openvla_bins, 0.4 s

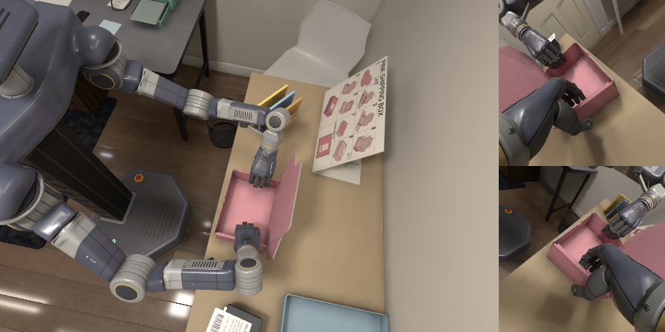R -29 249 890, -7 42 90, 2 -91 42, 42, tips 15 18 124, 21 75 125, 4 75 126, -13 75 122, -28 78 110. L 25 32 994, -7 42 91, 31 -85 42, 42, tips 15 -18 124, 21 -75 125, 4 -75 125, -12 -75 122, -27 -78 109. Base. Camera 1753, 7 -42 -91

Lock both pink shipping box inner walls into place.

124 126 103 126 137 148 110 128 128 128 128 128 128 128 128 128 128 128 128 128 128 128 130 111 111 128 126 124 110 128 128 128 128 128 128 128 128 128 128 128 128 128 128 128 128 128 128
